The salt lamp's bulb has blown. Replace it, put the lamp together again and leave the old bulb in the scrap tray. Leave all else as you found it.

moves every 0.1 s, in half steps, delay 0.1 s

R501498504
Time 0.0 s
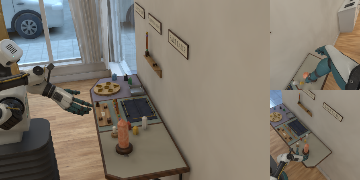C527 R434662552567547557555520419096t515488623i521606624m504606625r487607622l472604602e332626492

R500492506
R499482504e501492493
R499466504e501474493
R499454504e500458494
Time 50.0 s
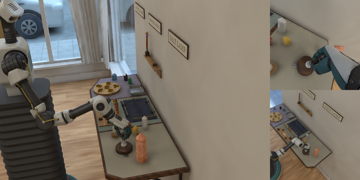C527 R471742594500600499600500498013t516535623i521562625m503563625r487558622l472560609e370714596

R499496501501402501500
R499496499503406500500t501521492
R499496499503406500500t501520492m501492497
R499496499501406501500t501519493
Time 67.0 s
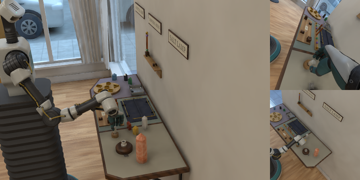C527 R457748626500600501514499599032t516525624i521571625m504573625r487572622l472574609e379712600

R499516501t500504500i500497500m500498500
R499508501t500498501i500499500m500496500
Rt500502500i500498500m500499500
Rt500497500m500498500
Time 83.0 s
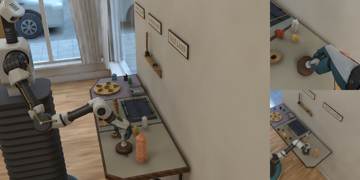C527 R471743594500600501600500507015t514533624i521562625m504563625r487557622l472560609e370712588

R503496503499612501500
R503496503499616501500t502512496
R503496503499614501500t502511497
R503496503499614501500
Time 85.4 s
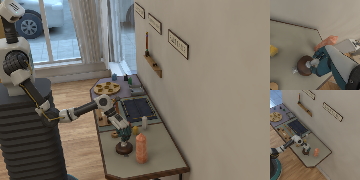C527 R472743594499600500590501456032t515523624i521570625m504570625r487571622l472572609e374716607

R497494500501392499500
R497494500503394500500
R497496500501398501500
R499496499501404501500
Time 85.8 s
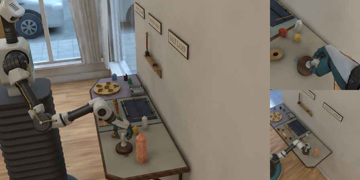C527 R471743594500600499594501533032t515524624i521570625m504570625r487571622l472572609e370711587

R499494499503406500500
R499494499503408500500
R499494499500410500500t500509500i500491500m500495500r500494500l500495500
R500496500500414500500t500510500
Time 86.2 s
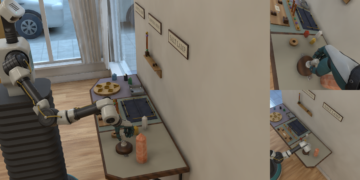C527 R471743593500600499552501585031t515524624i521570625m504570625r487571622l472572609e381701583

R499494501501430501500t500505500i500495500m500495500r500494500l500495500
R497494503500460500500t500503500m500495500r500494500l501495500
Rt500508498i499495499m500498499r500493500l500493500
R496496501500498500500t502522492i499488496m500495497
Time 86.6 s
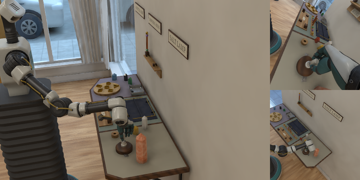C527 R472743593500600500514500599019t515530625i521563625m504563626r487562622l472565609e395692591

Rt503533485i499482493m500493496
R497494503t503529487
R499494504499510499500t503527489i499483494m500493498r500499500l501499500
R499494504499538499500t503525490
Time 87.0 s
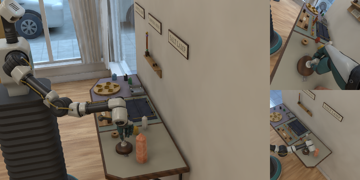C527 R471743593499600500514500599013t515534624i522561625m504562624r487558622l472560609e396691591

R497494506499564499500t502523491i498485495m500494498
R497496506499582499500t502521492i498487495m500495498
R497496506501592499500t501516494i499490496m500497498
R500496506501594499500t501514495i499491497m501497499
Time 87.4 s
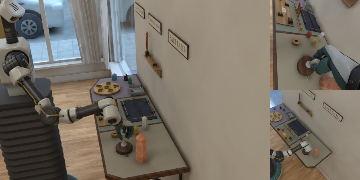C527 R471743593499600499559501581014t515533624i521561625m504562625r487557622l473559609e383700584

R500496506501594499500t501512496m501497499
R500494506500596500500t502514495i499490497
R501496504500600500500t503517495i500489497m500496499
R501496504499608499500t503518494i500488496m500495498
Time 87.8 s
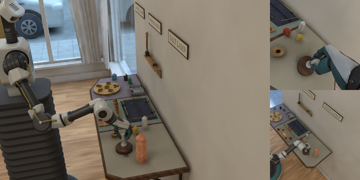C527 R471743594500600500597500525015t514533624i521561625m504563625r487557622l473559609e371710585

R501494504497610500500t503519493i499488496m500495498r500499500l500499500
R503496503499614501500t503518494
R503496503499612501500t504517494i499489496
R501494501499614501500t504516495
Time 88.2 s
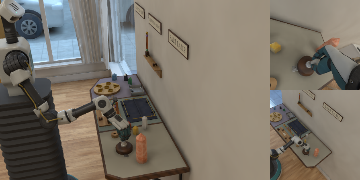C527 R472743594500600501585500447014t514533624i521561625m504563625r487557622l473559609e372717603

R501496501499612501500i499489497
R501494501499612501500i499490497m500495499
R499494501499608501500t504515495
R499494501499602501500t504514496
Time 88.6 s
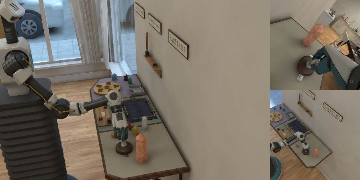C527 R473743594501600500520500402014t514533624i521561626m504563625r487556622l473558609e385710619

R499494501500588503500t503513497i499491497m501496499
R499494501501574501500t503511497
R496494501501556501500t502505499i500496499m500498499
R494494503501532501500t500500499i501500500m500499500
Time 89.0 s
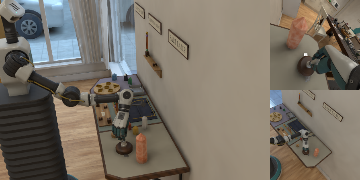C527 R473743593501600500461500408014t514533624i521561626m504563626r487556622l473558609e401694625

Rt500498500i500502500m500502500r500502500l500502500
R496496504500498503500t500496500i500504500m500504500r500505500l500505500
R496496504500480503500t500492500i499508499m500507499r500512500l500509500
R496496504500454500500i499508499m500507499r500512500l500509500
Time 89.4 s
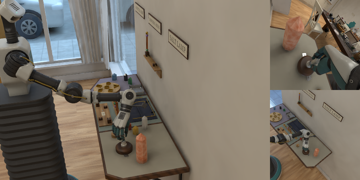C527 R473743594500600500455500411021t514530624i522565626m504567626r487560622l473562609e404689626

R494498503500432500500i499505499m500503499l500509500
R494496503500414500500i500501500m501500500
R496496501500406500500t501499500
R496496501500396500500
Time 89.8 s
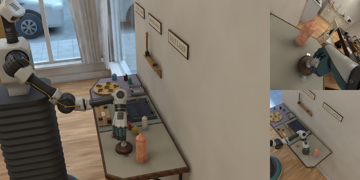C527 R473743594500600500506500400032t514524624i521571625m504571625r487570622l473572609e393704623

R496496501500390500500i500499500m500499500
R496496501500386500500
R494496503500388500500
R494496503501388499500
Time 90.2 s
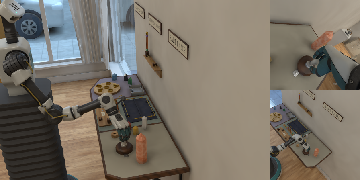C527 R472743594499600500576500435031t515524624i521570625m504570625r487570622l473572609e377715612

R496496501501388499500
R497494500501390499500
R497494500501392501500
R497496500501400501500
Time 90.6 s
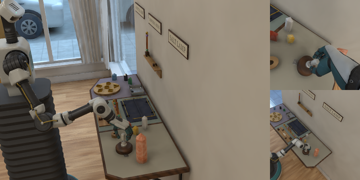C527 R471743594500600499599500512031t515524624i521570625m504570625r487570622l473572609e370714592

R499496501503404500500
R500494500503404500500
R500494497501406501500
R499494499501408501500t500506500i500494500m500494500r500494500l500495500
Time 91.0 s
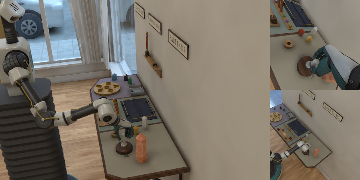C527 R471743594500600499568501573031t515524624i521570625m504570625r487570622l473572609e376705582

R499496501503414500500t500504500i500498500m500499500r500495500
R499494501501426499500i500497500m500497500r500495500
R496494501500454500500t500503500i500496500m500496500r500495500l500495500
R496494501l500495500
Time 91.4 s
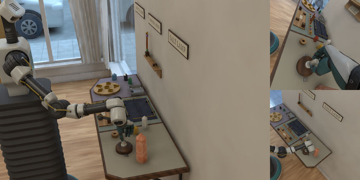C527 R472743594500600500517500599024t515528624i521566625m504567625r487565622l473567609e393693589

Rt500503500i500496500m500496500
Rt500506498i500497499m500499499r500497499l500497500
R496496501500506500500t502519494i499491497m500496498
R497498503500530500500r500498500
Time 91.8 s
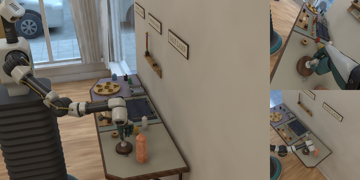C527 R471743593500600500514500599017t515531624i521562625m504562625r487560622l472562609e396691591

R497496503499558499500t502520493i499490496m500495498
R496496504499580499500t502524491i500487495m500494498
R497496506501590499500t503526489i500485494
R499496504501594499500t504528488i499484494m500493497
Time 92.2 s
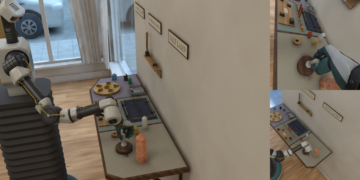C527 R471743593500600499556501583014t515533623i521562625m504562624r487559622l472561609e384700584

R499496507501594499500t504529486i499483493m501491496
R502496507500596500500t505531486i499481493m501489496r500498500l500497500
R502496507500600500500t505529487i499482493
R502496507499606499500t505526489i498484494m500490497
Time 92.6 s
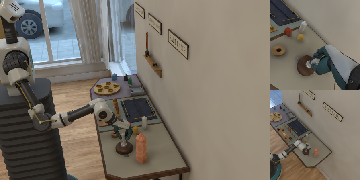C527 R471744594499600500596501528013t514534623i523561625m504562625r487558622l472560609e371709584

R503496506499608499500t505524491i498486495m500491497
R503496503499612501500t505521492i498487496m500492497
R503496503499612501500t504519493i498488496m501493497
R503498503499614501500t504516495i499489497
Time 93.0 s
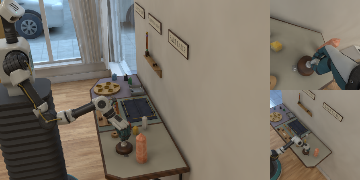C527 R472743594500600501587500450014t515533623i521561625m503562625r487557622l472558609e372717602

R501498501499614501500t503514496i499491497m501494498
R501498501499614501500t503513496m501495498
R501498501499608501500t503513496
R499496501499602501500
